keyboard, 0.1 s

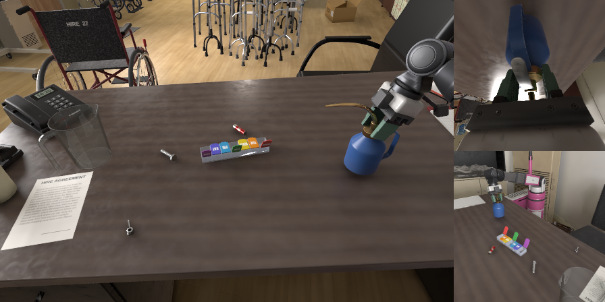R 347 409 538, -34 94 -1, 2 -1 -100, 43. Camera 559, -3 65 76, 100 5 0

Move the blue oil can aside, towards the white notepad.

> d13 f1 w16 e4 x6
